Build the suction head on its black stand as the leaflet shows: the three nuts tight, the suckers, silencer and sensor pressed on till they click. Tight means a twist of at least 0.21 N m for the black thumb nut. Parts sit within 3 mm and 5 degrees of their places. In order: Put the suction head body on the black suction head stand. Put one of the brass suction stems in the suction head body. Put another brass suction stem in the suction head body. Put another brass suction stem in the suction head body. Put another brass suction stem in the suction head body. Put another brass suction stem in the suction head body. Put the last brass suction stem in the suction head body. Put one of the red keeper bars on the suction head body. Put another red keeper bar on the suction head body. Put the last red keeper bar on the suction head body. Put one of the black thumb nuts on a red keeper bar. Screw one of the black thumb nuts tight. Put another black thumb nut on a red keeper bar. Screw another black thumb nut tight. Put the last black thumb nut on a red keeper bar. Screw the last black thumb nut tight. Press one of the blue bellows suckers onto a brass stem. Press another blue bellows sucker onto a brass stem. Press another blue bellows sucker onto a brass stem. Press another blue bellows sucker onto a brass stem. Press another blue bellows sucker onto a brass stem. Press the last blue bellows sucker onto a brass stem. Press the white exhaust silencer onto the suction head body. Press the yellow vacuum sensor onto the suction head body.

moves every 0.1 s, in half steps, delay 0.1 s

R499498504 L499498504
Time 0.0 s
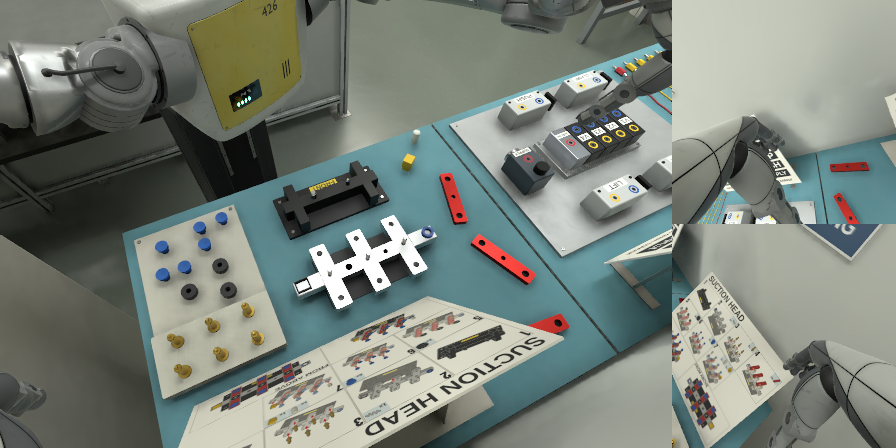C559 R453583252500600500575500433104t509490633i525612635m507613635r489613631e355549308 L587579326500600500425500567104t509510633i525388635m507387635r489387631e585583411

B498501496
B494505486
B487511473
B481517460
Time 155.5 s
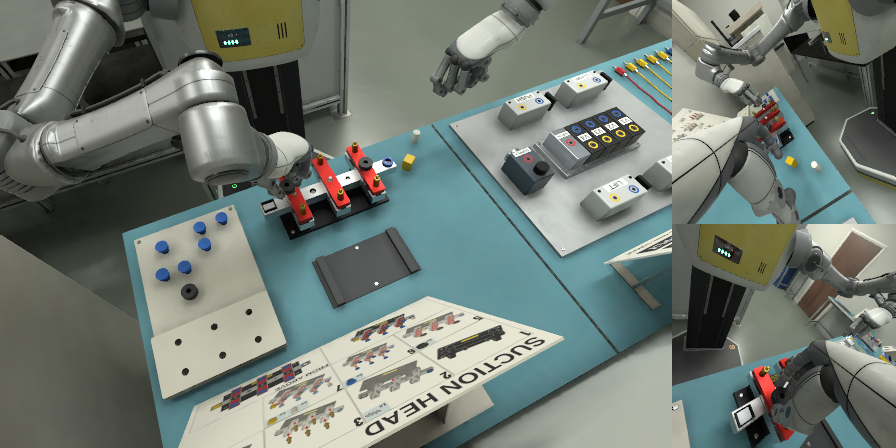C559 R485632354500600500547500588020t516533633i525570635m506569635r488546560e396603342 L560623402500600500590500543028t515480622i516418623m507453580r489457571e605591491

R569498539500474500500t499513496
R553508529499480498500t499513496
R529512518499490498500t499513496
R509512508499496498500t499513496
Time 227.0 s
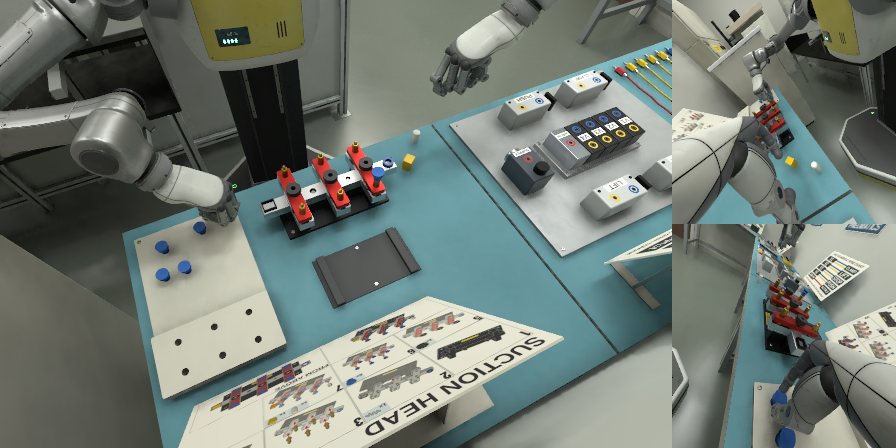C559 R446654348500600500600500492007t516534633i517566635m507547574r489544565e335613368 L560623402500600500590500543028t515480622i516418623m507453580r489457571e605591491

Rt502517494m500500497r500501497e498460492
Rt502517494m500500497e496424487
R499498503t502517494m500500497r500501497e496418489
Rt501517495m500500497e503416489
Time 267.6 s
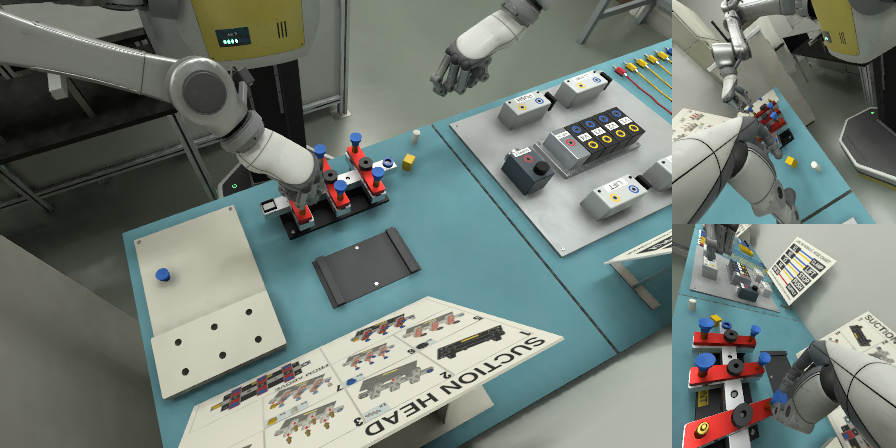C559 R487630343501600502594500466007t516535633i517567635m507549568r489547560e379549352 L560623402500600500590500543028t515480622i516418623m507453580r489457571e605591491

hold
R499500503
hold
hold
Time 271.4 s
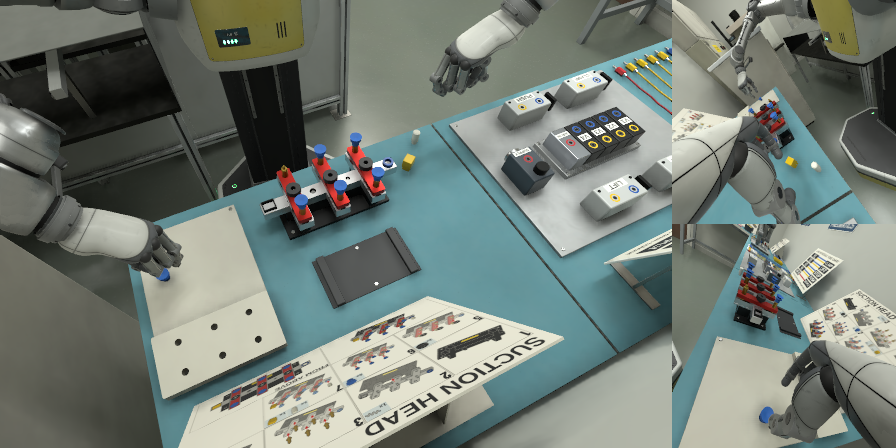C559 R425644318500600500600500491027t514521634i517581635m507547580r489544571e337560369 L559623402500600500590500543028t515480622i516418623m507453580r489457571e605591491

R498508501
hold
hold
hold
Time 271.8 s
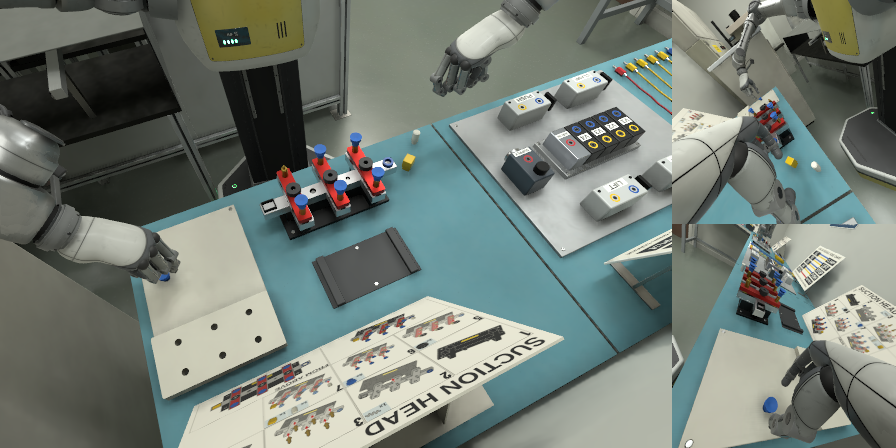C559 R424646318500600500600500491027t514521634i517581635m507547580r489544571e337560369 L560623402500600500590500543028t515480622i516418623m507453580r489457571e605591491

hold
hold
hold
R501500502
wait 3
R499510503t501503500i500497500
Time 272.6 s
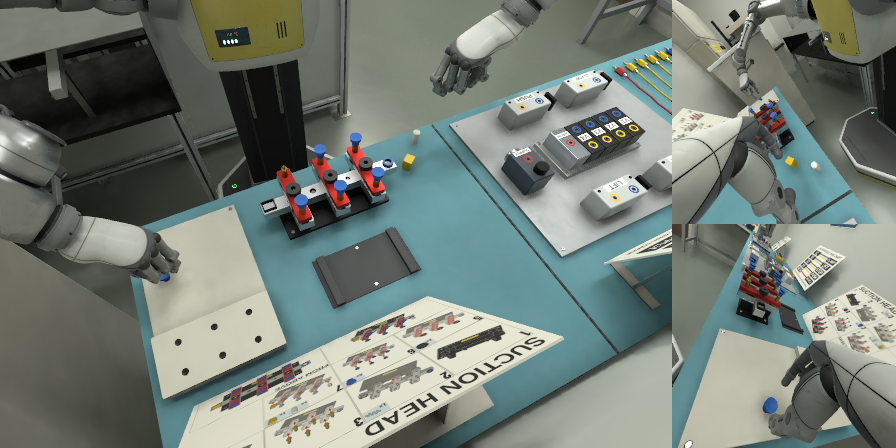C559 R425646318500600500600500491027t514521634i517581635m507547580r489544571e337560369 L560623402500600500590500543028t515480622i516418623m507453580r489457571e605591491

R499524503t501506500i500494500
R498530501500498500500t502509500i500491500
R498528501t502510500i500489500
R501518502i500492500
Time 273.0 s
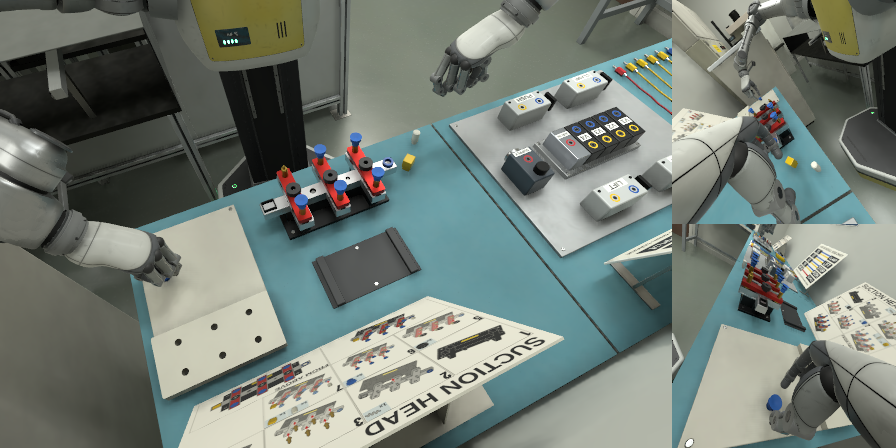C559 R425652318500600500600500492014t515530634i517572635m507547580r489544571e338563367 L560623402500600500590500543028t515480622i516418623m507453580r489457571e605591491

R499510503t500503499i500495499m499500499
R499504503t501510497i502489496m500500497r500500497
Rt502518495i503483494
Rt501518495m500500497r500500497
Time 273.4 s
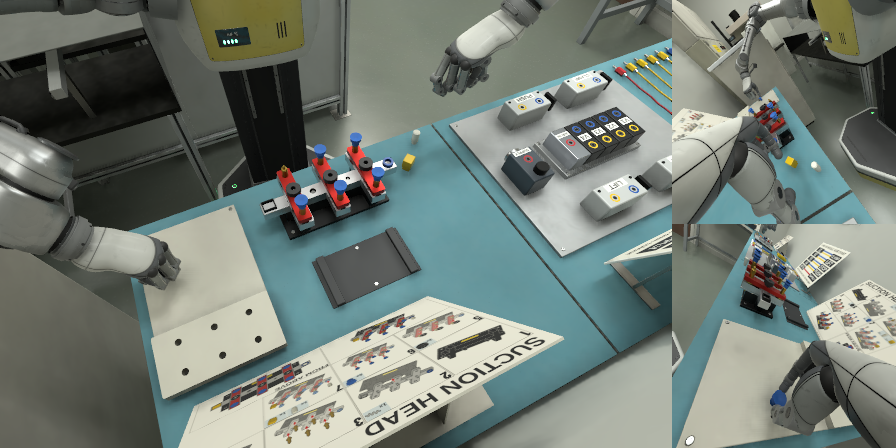C559 R425653318500600500600500492008t516533633i517567634m507548578r489544569e338564366 L560623402500600500590500543028t515480622i516418623m507453580r489457571e605591491

Rt501518495i502484495m500500497r500500497
Rt501517495m500500497r500500497
Rt501517494m500500497r500500497
R499498503t501517494m500500497r500501497
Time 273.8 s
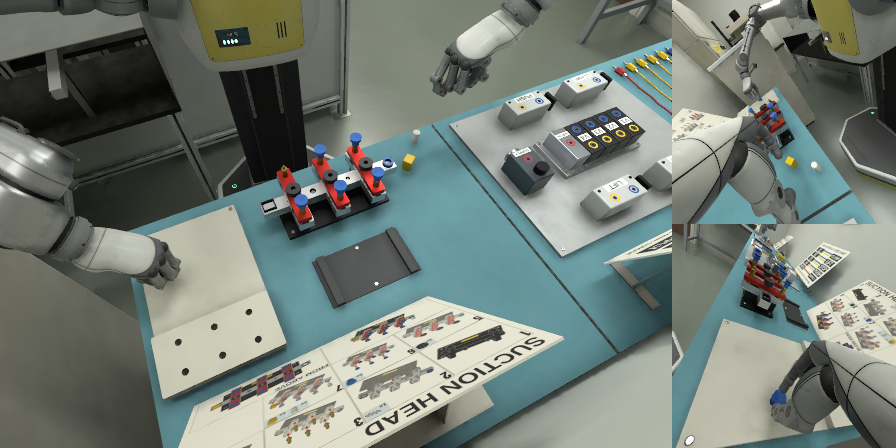C559 R425653318500600500600500492007t516534633i517567635m507548574r489544565e338564366 L560623402500600500590500543028t515480622i516418623m507453580r489457571e605591491

R499486504t501511497i502489497m500500497r500501497e503490501
R504474507t500505499i501494498m500500497r500501497
R521462521t500505499m500500497
R541458537t500506498m500500497r500501498
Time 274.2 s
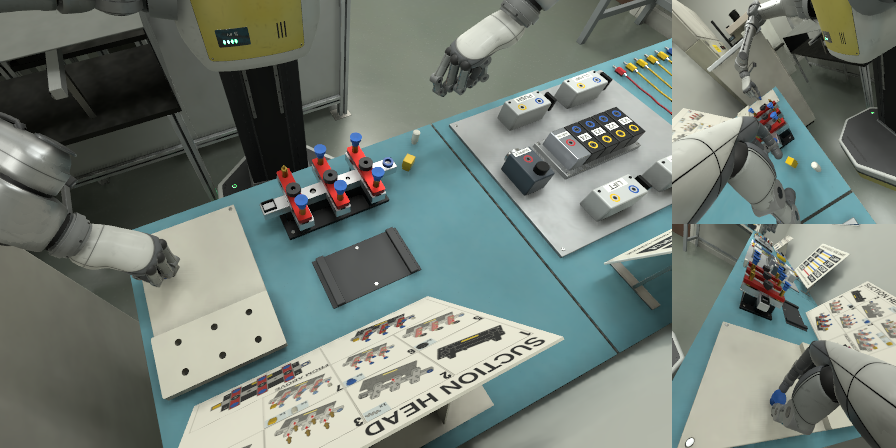C559 R427649320500600500600500492009t516533634i517567635m507548570r489545561e338561368 L560623402500600500590500543028t515480622i516418623m507453580r489457571e605591491

R559456553t500507498m500501497
R569458564t501509498i501492498r500501499e533460492
R574460569t501510498i501491498e539454490
R577462570t501512497i502489497
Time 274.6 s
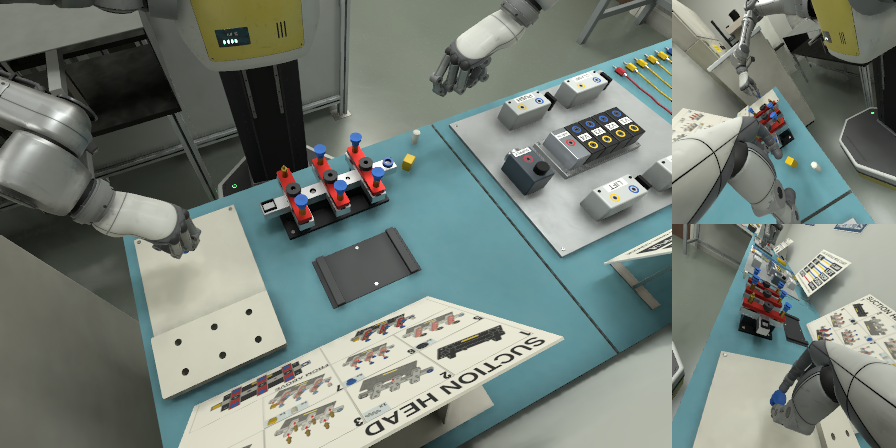C559 R439641330499600500600501492009t516533634i517567635m507549568r489546560e344552367 L560623402500600500590500543028t515480622i516418623m507453580r489457571e605591491

R574464569t501513496i502487496
R574462569t501515495i502485495
R574462569t501517494i502483494e551472484
R574464569t501518495i503482494e555474483
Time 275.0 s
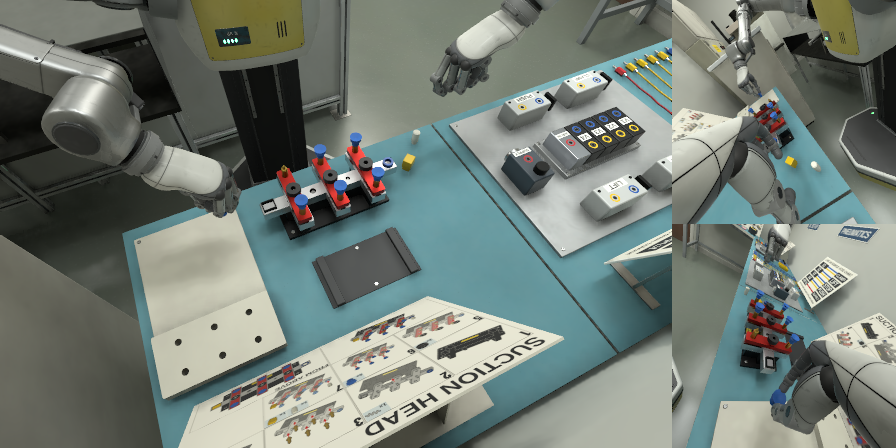C559 R455633345499600500600501492008t516534633i517567635m507549567r489546560e354545364 L560623402500600500590500543028t515480622i516418623m507453580r489457571e605591491

R574464569t501517495
R572466568t501517495
R563478560t501517494
R551490549t501518494
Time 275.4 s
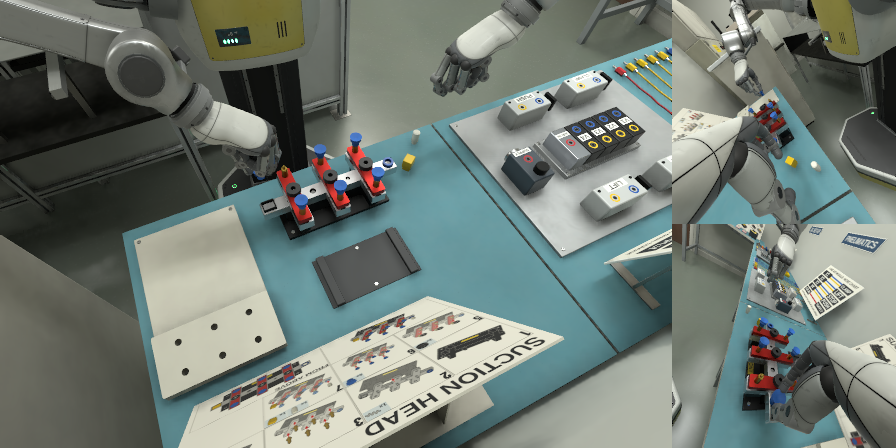C559 R473625360499600500600501492008t516534634i517567635m507549567r489546560e366541359 L560623402500600500590500543028t515480622i516418623m507453580r489457571e605591491

R529504531t501518494
R509512514t501514495i502485495
R499508504t501512496i502487496
Rt500506498i501493498
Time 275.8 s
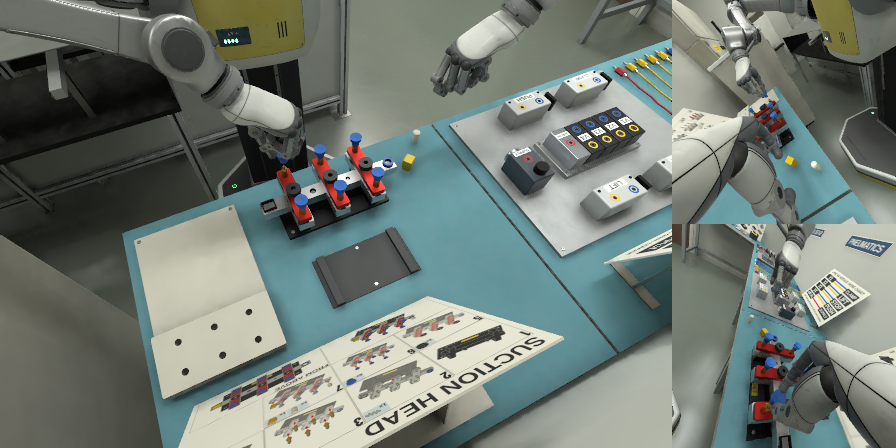C559 R478627364499600500600501492008t516534634i517567635m507549567r489546560e370544356 L560623402500600500590500543028t515480622i516418623m507453580r489457571e605591491

Rt500507498
Rt500507498
Rt500508498
hold
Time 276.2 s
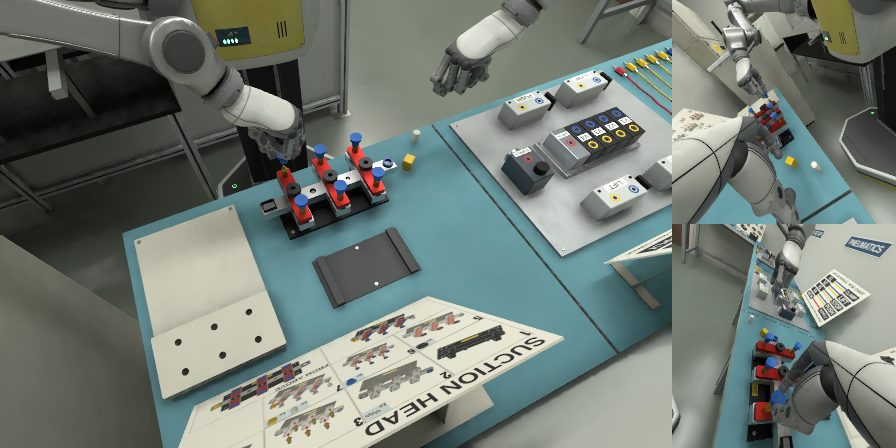C559 R478627364500600500600500492009t516533634i517567635m507549567r489546560e370544356 L560623402500600500590500543028t515480622i516418623m507453580r489457571e605591491

hold
hold
R496500501
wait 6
R496504499501500502500
R495508497503500503500
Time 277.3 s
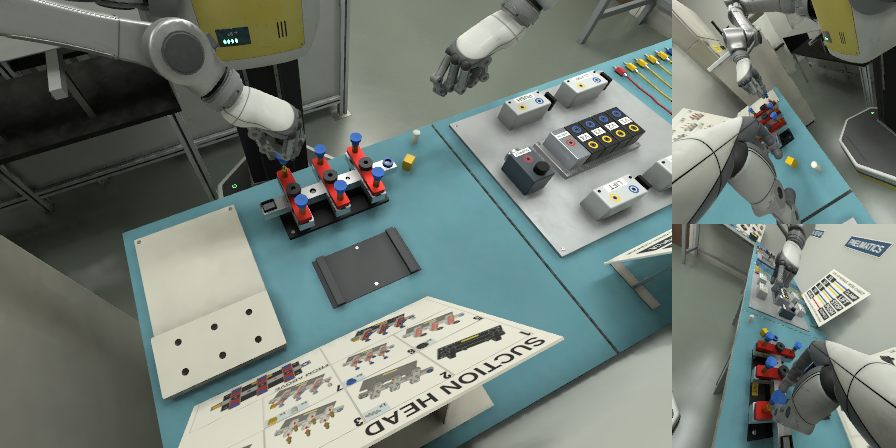C559 R477627364499600500600501492009t516533634i517567635m507549567r489546560e370544356 L560623402500600500590500543028t515480622i516418623m507453580r489457571e605591491

R496510499
R498508501
R500506500
R499506498
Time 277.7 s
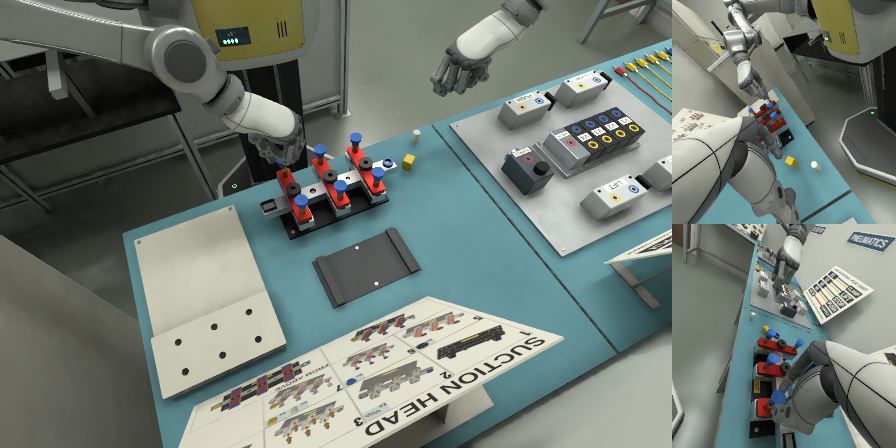C559 R477630363498600502600502492009t516533634i517567635m507549567r489546560e371545356 L560623402500600500590500543028t515480622i516418623m507453580r489457571e605591491

R498506501
Re506496500
hold
R498500501
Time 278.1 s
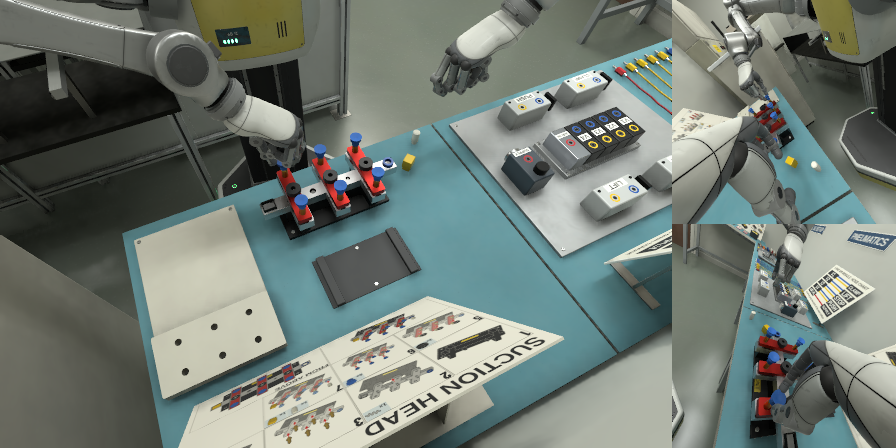C559 R477630363498600502600502492009t516533634i517567635m507549567r489546560e372545355 L560623402500600500590500543028t515480622i516418623m507453580r489457571e605591491

hold
hold
R497500503
R497504503
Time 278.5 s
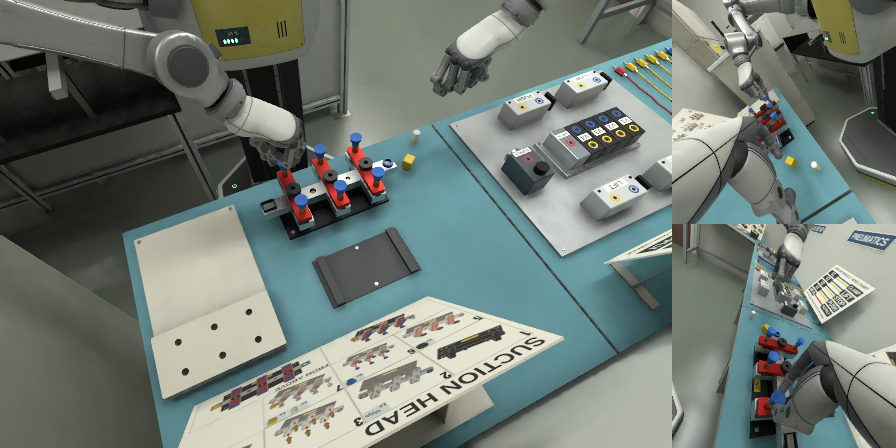C559 R477631363498600502600502492009t516533634i517567635m507549567r489546560e371545355 L560623402500600500590500543028t515480622i516418623m507453580r489457571e605591491

R498506501
R498506501
Rt501510498i500492498
Rt502512497i501490497
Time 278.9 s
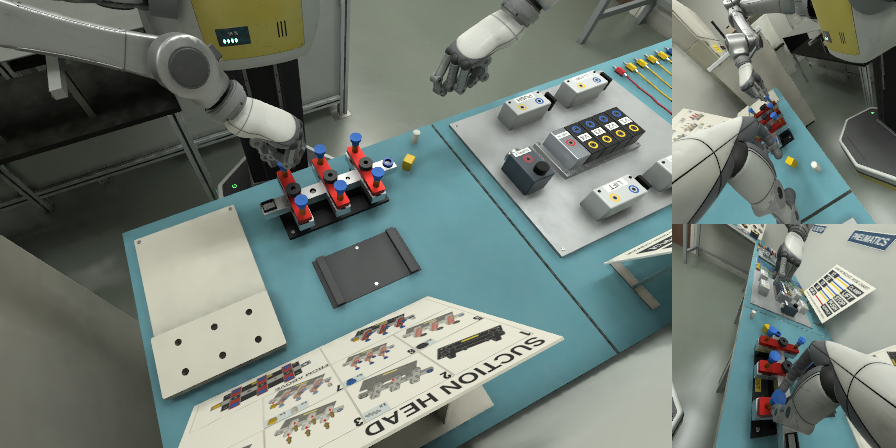C559 R477632363498600501600502492008t516533634i517567635m507549567r489546560e372546355 L560623402500600500590500543028t515480622i516418623m507453580r489457571e605591491

R498498501t502514496i502488496
R498494501t502516495i502486496
R498494501t502518495i502484495
Rt501512497i501490497
Rt502514496i502488496
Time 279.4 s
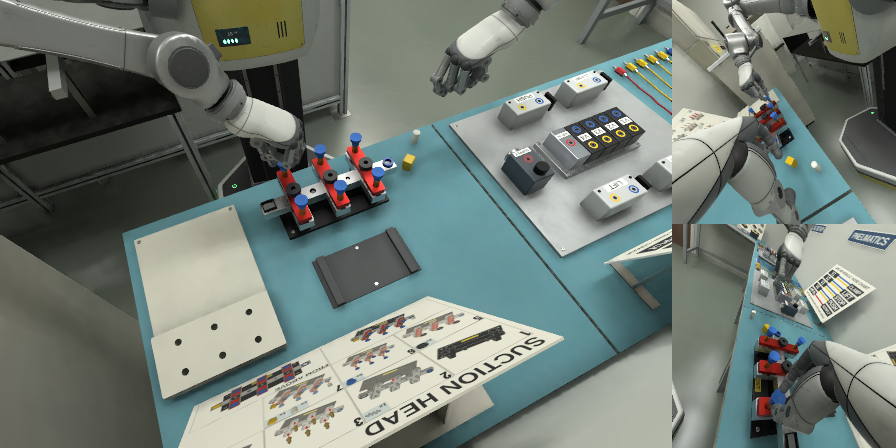C559 R477631363498600502600502492008t516534634i517567635m507549567r489546560e372546355 L560623402500600500590500543028t515480622i516418623m507453580r489457571e605591491

Rt502516495i503486495
Rt502518494i503484494
Rt502518494 Lt499502503i499496504
Rt502519494i502483494 Lt498510509i499486510
Rt502519494 Lt495521512i499476511
Rt502519494 Lt495524508i501477506
Rt502519494 Lt497519502i502488501
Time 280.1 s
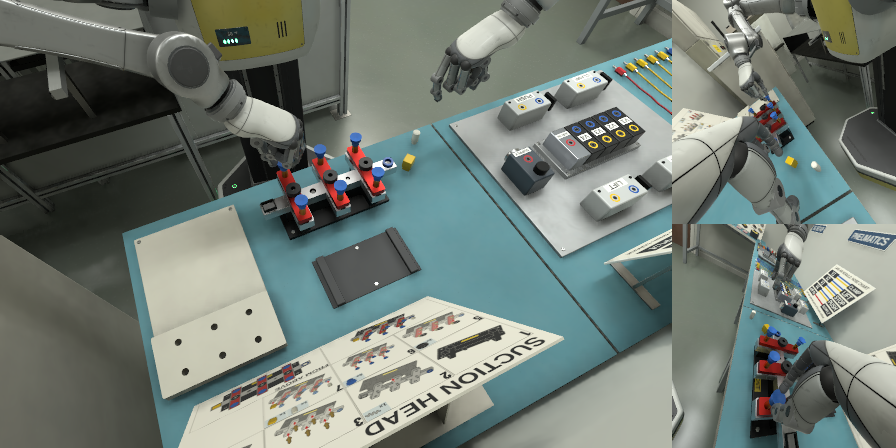C559 R477631363498600502600502492008t516534634i517566635m507549567r489546560e372546355 L560623402500600500590500543054t511496634i515397635m507453580r489457571e605591491

Rt502519494 Li501494499
Rt502519494 Lt499504499
Rt502519494
Rt502514496i502487496 Lt500498500i500506501
Rt501505499i501496499 L496500499500502500500t501494500i500510501
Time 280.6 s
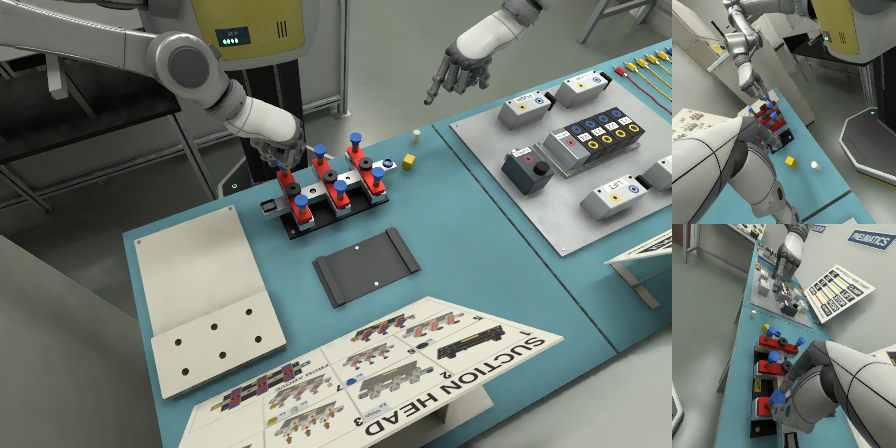C559 R477631363498600502600502492008t516534634i517567635m507549567r489546560e372546355 L560623402500600500590500543072t509509633i516389635m507453580r489457571e605591491

R498494501t500499500i500501500 L492502496500504500500t501492501i500511501
L491506490500508500500t502491500i500510500
R497496503i500501500 L488510489500510500500t502490500i500510500
R497498503t500499500 L487512485500512500500t502489500i500511500
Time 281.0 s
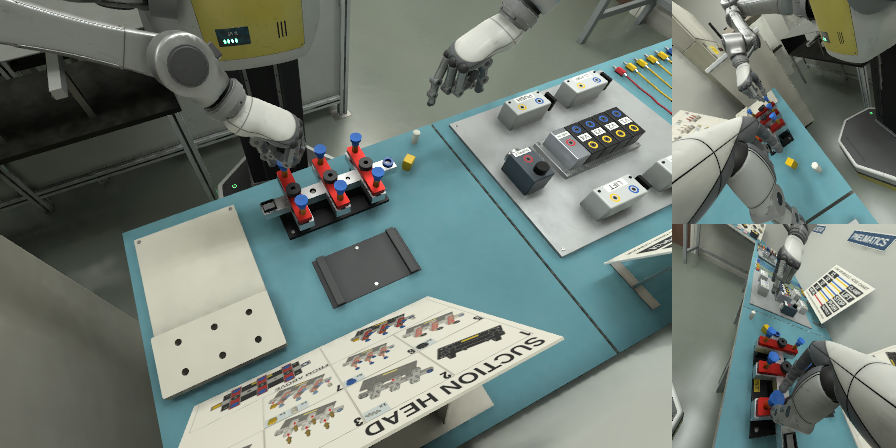C559 R477630363498600501600502492010t516532634i517568635m507549567r489546560e371545355 L558624400500600500592500539056t510499634i516402635m507453580r489457571e606589488

R496496501t500497500i500503500 L484516484498514501500t502490500i500510500
R497486499t499493500i500507500m500499503r500499503 L480518483498516501500t502490500i500511500
R496474493t498490500i499510500m500499506r500499506 L478520482498518501500t502489500i500511500
R488468468i500509500m500499506r500499506 L476522484500520500500t502490500i500505500
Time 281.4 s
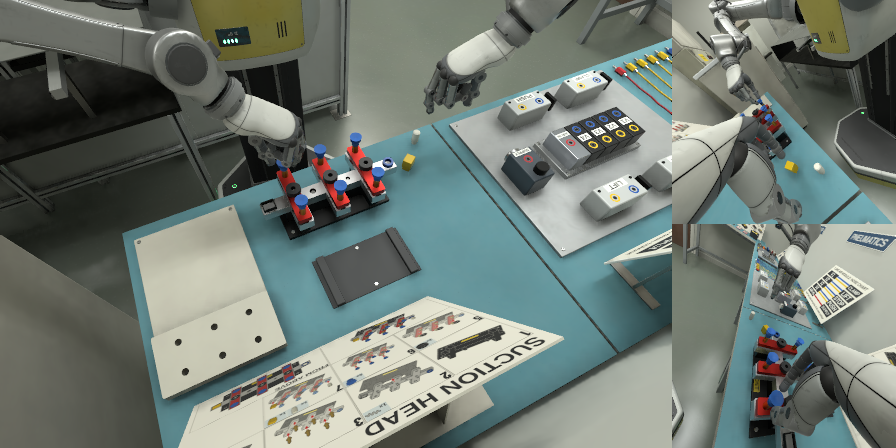C559 R477628362498600501600502492020t514526634i517575635m507548570r489545563e371542357 L555629395500600500596500527033t513485634i516418636m507453580r489457571e607592480

R479470440m499500507r500499506 L476522491500520500500t501491500i500505500
R470476417i500502500m499500506r500499505 L476522497499520498500t499503500
R466482406t500499500m500499505r500499504 L477522505497520499500t500498500i501510499m500500498r500500499
R467484401 L478522515498520501500t500501500i500501500m500499500r500500501
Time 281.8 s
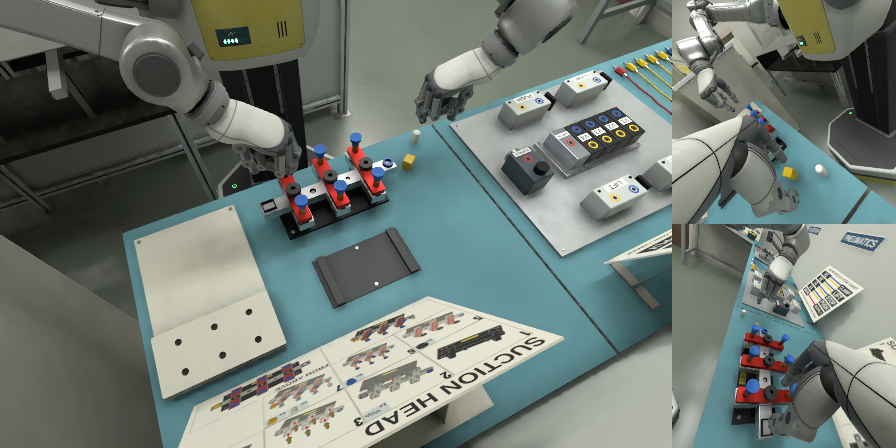C559 R473623349499600502600502492026t514521634i517580635m506547578r489544569e366539361 L551634394500600500599500514027t514480634i516422636m507453580r489457571e608600473

R467486401498500501500m500500502 L480524523500520500500t501496500
R467486401 L482524529500520500500i499500500r500500501
R466488400497502499500 L484524530500518500500t500492499i500508498m500500498r500500498
R467490401e499534484 L485524526500514500500t500498500i500499500m499500500r500500499
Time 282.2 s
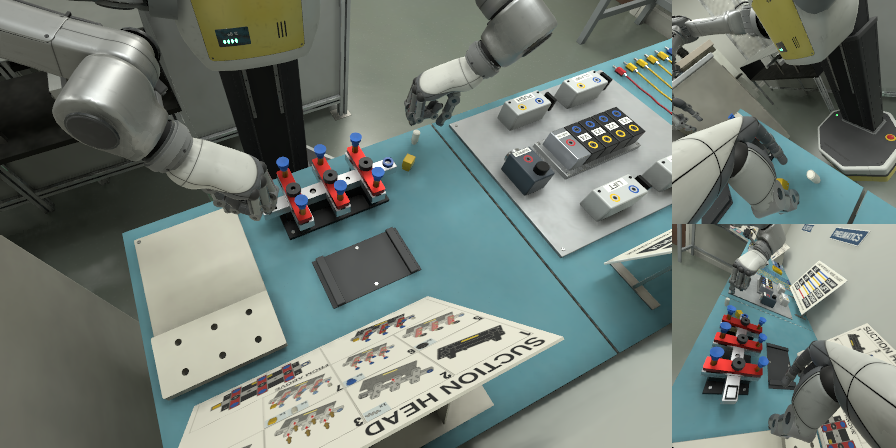C559 R466620327499600502600501492027t514521634i516580635m507547580r489544571e362547358 L547639399500600499600500499023t514477634i516425635m507453580r489457572e607603473

R467492403r500500501e509530482 L488522521502510499500
R474500418 L492520513502506499500m500500502r500500501
R478510438498500501500 L496518508500504500500
R487516464 L497512505
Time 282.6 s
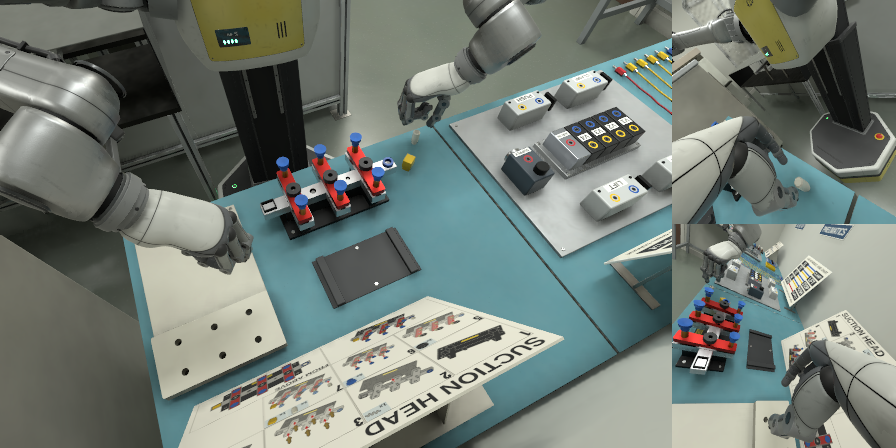C559 R460620307500600501600500492027t514521634i516580635m507547580r489544572e364553355 L545644402500600500600500492022t514476634i517423635m507453580r489457571e607605474

R494516489
R498508501 L499500503
R499500503497500499500
hold
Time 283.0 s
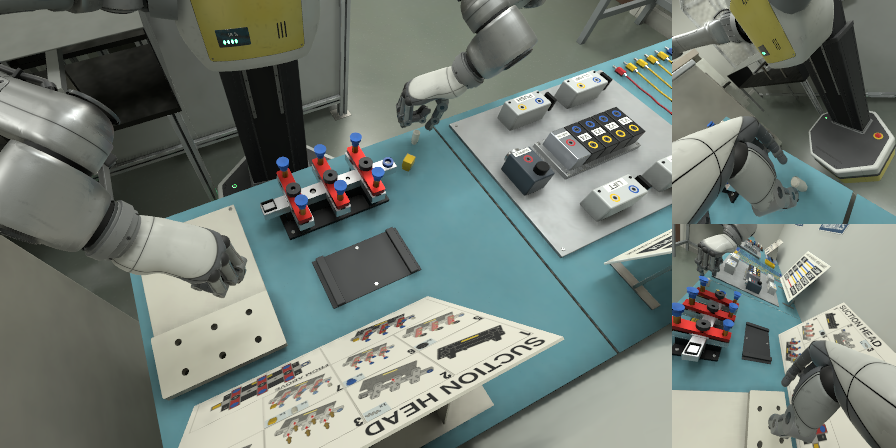C559 R459623304500600501600500492027t514521634i516580635m507547580r489544572e364555354 L545646403500600500600500491022t514476634i517423635m507453580r489457571e607606474

hold
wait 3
L496498501
hold
hold
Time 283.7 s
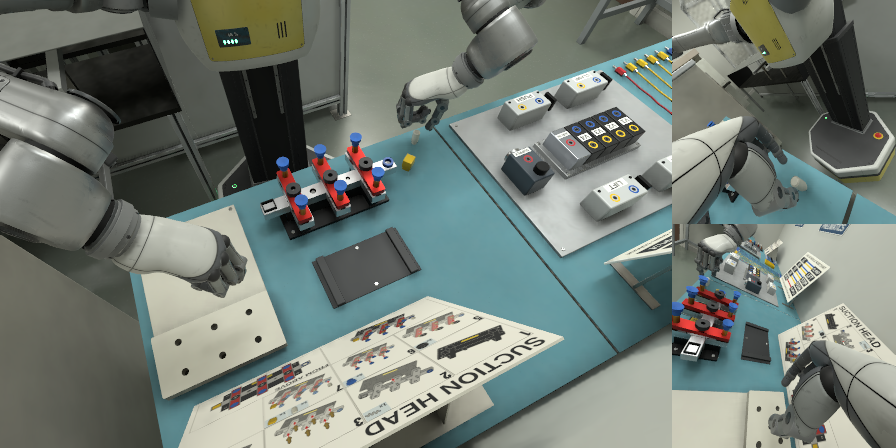C559 R459623304500600500600500492027t514521634i516580635m507547580r489544572e364555354 L545646402500600500600500492022t514476634i517423635m507453580r489457571e607606474

hold
L501510502t501496500i500503500
L504524501t501493500i499507500
L504528499t502490500i500510500
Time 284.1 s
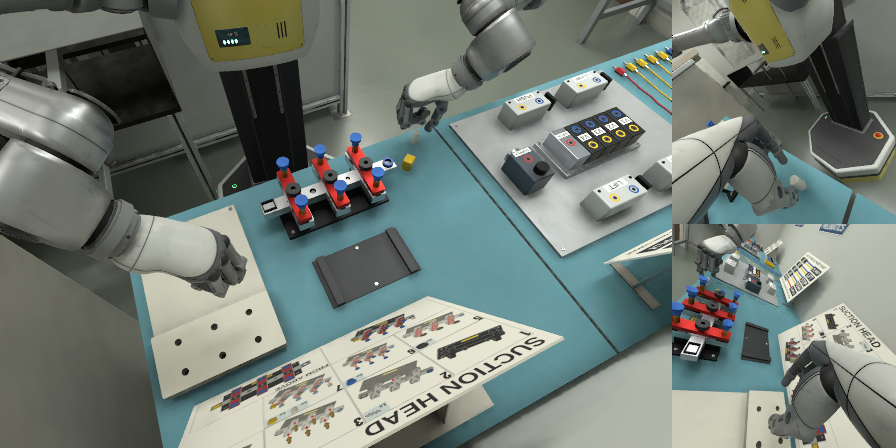C559 R459623304500600500600500492027t514521634i516580635m507547580r489544572e364555354 L546649402500600500600500492015t515471634i516427636m507453580r489457571e607608474

L500526500t502489500i501511500
L498518501500500500500t499500500i500502500
L499510503t500495499i501507498m500500498r500500499
Lt500502500i500503500m499500500r500500501
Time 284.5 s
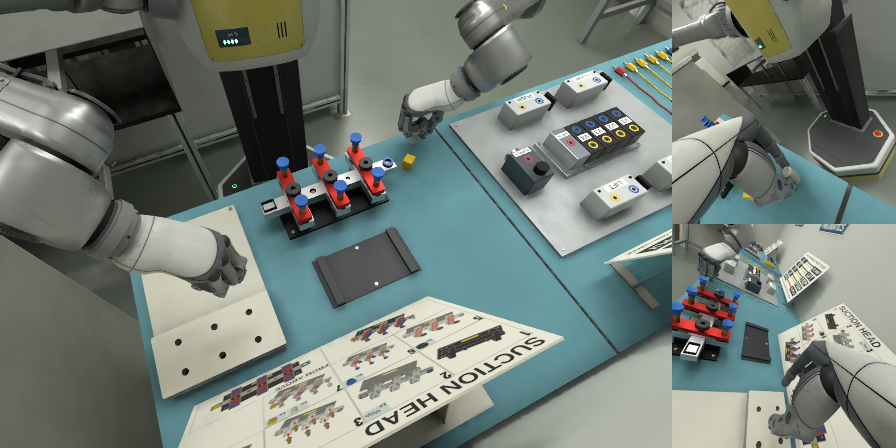C559 R459623304500600500600500492027t514521634i516580635m507547580r489544572e364555354 L546653402500600500600500491006t516466634i517434635m507453580r489457571e606610475

Lt500498500i500503500r499500500
Lt500492498i501507498m500500498r500500498
Lt501485495i502513495m501500496r500500497
Lt501484494i502514494r500500497
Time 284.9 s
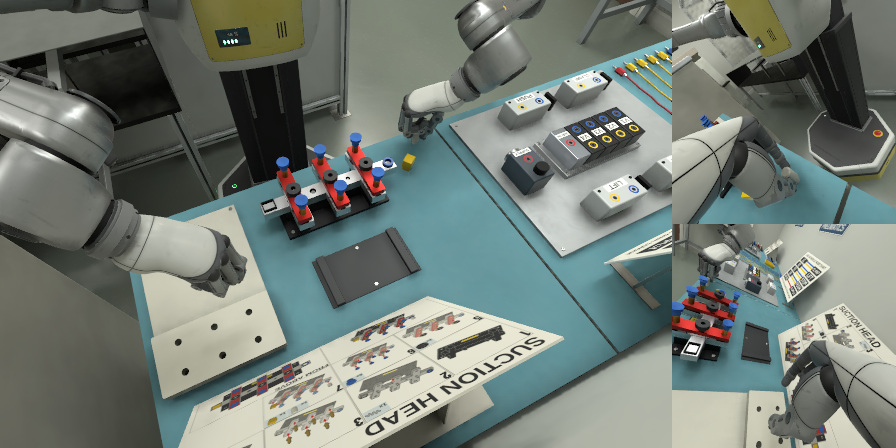C559 R459623304500600500600500492027t514521634i516580635m507547580r489544572e364555354 L546653402500600500600500491003t516464634i517437635m507453577r489457569e606610475

Lt501484495i502515495m500500497r500500497
L498496501t501484495m500500497r500500497
L498486501t501485496m500500497r500500497
L495474497t501485495i503515494m500500497r500499497
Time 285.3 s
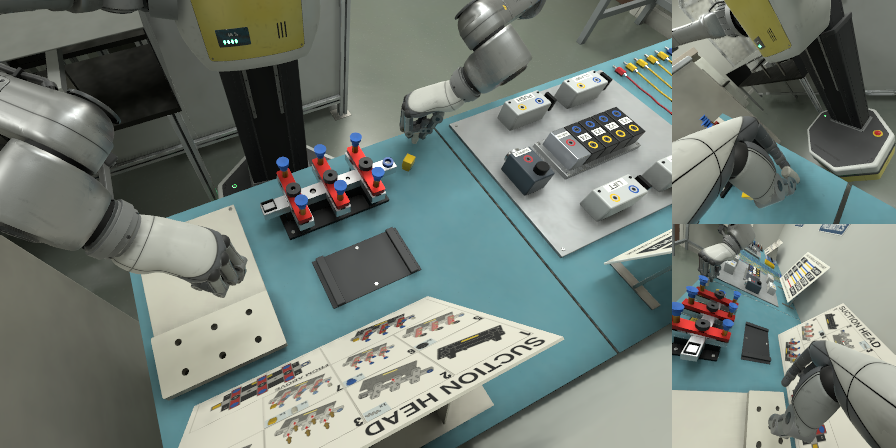C559 R459623304500600500600500492027t514521634i516580635m507547580r489544572e364555354 L546652402500600500600500492003t516463634i517437635m507452574r489457566e606610475

L484460482t501485495m500500497r500499497
L471450463t501485495m500500497r500499497
L459446444t501485495m500500497r500499497
L451444432t501485495m500500497
